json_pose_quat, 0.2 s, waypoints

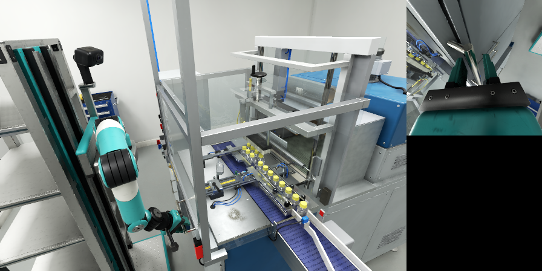R 442 -343 -3, 63 24 -74, -76 0 -65, 35. Camera 378 -972 753, 25 85 -46, 94 -32 -7
{"arm": {"position": [0.442, -0.343, -0.003], "rotation": [0.322, -0.688, 0.630, -0.162], "gripper": 0.035}}

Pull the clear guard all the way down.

{"arm": {"position": [0.422, -0.344, 0.022], "rotation": [0.319, -0.689, 0.630, -0.160], "gripper": 0.037}}
